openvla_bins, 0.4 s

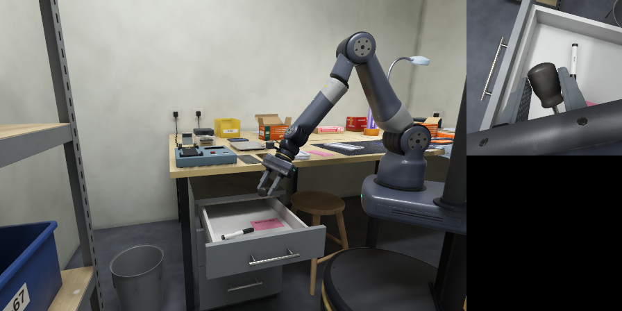R 114 120 828, -51 86 -9, -69 -34 64, 36. Camera 505, -1 -98 -22

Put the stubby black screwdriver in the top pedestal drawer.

111 195 146 135 125 123 3
